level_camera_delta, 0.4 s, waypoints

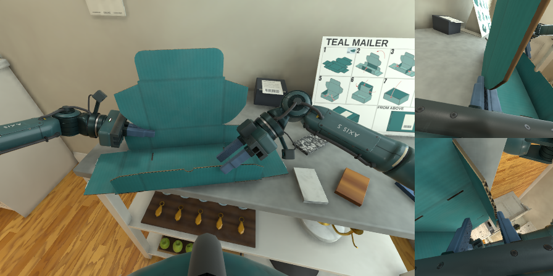R 41 344 292, -76 58 -29, 10 -34 -94, 47. L -165 338 402, 96 26 11, 12 -3 -99, 3. Base. Head 0 42. Camera 407, 0 67 74, 100 0 0

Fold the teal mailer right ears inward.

R503501499505500504512 L500500500500501500497 B500500500 E499500
